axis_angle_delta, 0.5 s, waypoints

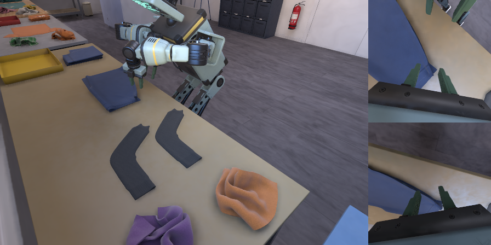R 409 128 85, 30 2 -95, -49 86 -14, 45. L 519 194 87, -8 -20 -98, -50 85 -14, 45. Base. Camera 920 1179 626, -47 -64 -61, -81 59 0

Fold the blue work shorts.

right position: 0.0 0.1 0.0; rotation: -0.81 0.56 -0.16 0.1
left position: 0.1 0.1 -0.1; rotation: -0.89 0.45 0.09 0.1
base: 1.4 6.2 -5.4
